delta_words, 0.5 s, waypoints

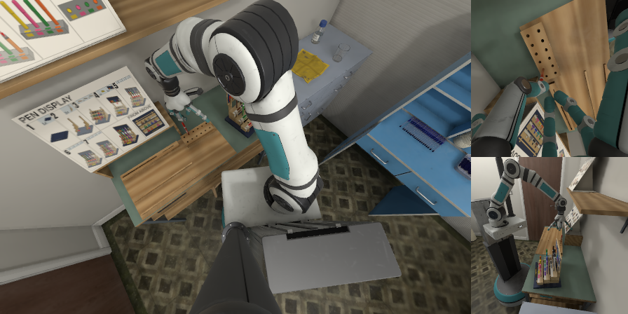R -234 614 448, 1 100 0, -62 1 -79, 14, tips 0 -15 146, 112 -36 129, 9 12 146, -9 12 147, -113 -37 129. Base. Camera 1705, 0 93 36, 100 0 0

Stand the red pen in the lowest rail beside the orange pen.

R left 40 down 63 away 12 ccw 4 tipleft 1 close 1t500500500i500500500m500500500r500500500l500500500 B500500500
